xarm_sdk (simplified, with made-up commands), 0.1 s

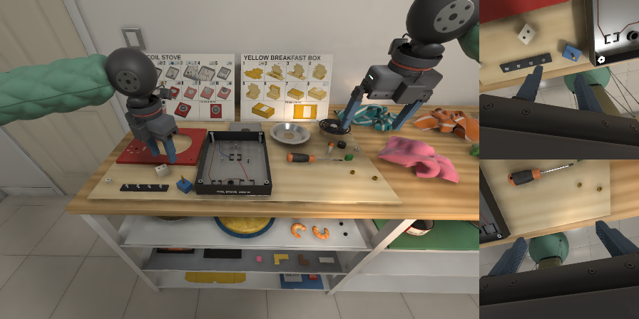R 536 -297 251, 14 0 -99, 0 -100 0, 110. L 533 211 150, 3 -1 -100, -44 -90 0, 51. Base. Camera 144 1 476, 75 1 -66, 2 -100 0
right.set_servo_cartesian([536.2, -296.9, 250.5, -179.9, -8.0, 0.0])
right.set_gripper_position(850)
left.set_servo_cartesian([533.2, 210.6, 150.2, -179.8, -2.0, -26.4])
left.set_gripper_position(393)
base.move(0.0, 0.0, 0.0)

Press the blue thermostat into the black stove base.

right.set_servo_cartesian([536.1, -297.4, 250.4, -179.9, -8.0, 0.0])
left.set_servo_cartesian([532.3, 182.5, 118.9, -179.8, -0.1, -34.9])
base.move(-0.2, 0.0, 0.0)
